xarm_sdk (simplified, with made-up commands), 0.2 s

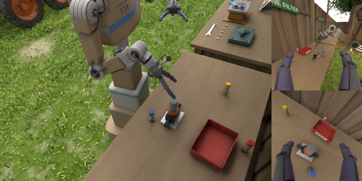R 425 -323 1092, 71 -9 -70, 17 -94 29, 126, tips 0 -74 146, 0 74 147. L 317 104 1194, 24 -97 -7, -97 -24 6, 126, tips 0 75 146, 0 -74 147. Base. Camera 529 -886 1711, -32 59 -74, 93 36 -11
right.set_servo_cartesian([425.0, -323.4, 1091.8, 157.2, -40.8, 25.6])
right.set_gripper_position(850)
right.move_thumb(0.0, -74.4, 146.1)
right.move_index(0.0, 73.7, 146.7)
left.set_servo_cartesian([316.9, 104.2, 1194.0, 141.8, -84.8, -37.8])
left.set_gripper_position(850)
left.move_thumb(0.0, 74.6, 146.0)
left.move_index(0.0, -74.1, 146.5)
base.move(0.0, 0.0, 0.0)

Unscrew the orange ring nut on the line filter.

right.set_servo_cartesian([410.5, -319.3, 1072.2, 171.5, -40.7, 6.6])
right.move_index(0.0, 73.6, 146.8)
left.set_servo_cartesian([316.8, 104.6, 1193.9, 142.0, -84.8, -38.0])
base.move(0.3, 0.0, 0.0)
